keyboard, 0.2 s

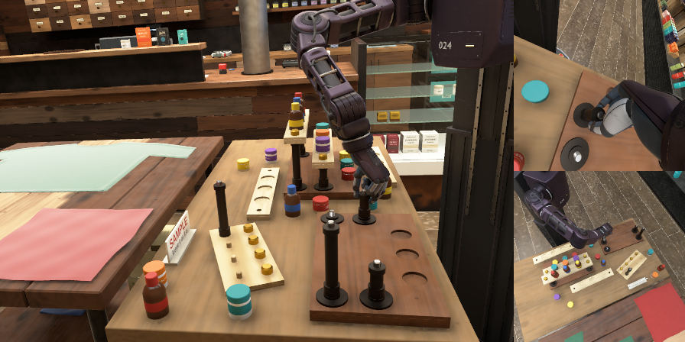R 214 394 869, -27 95 17, 81 32 -49, 11, tips 11 22 104, 13 55 105, 6 37 57, -8 34 51, -18 33 46. Base. Camera 477, -2 34 94, 100 7 0

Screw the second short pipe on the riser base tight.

> d1 f1 e23 x11 ring 0 0 -2 little 1 1 -2
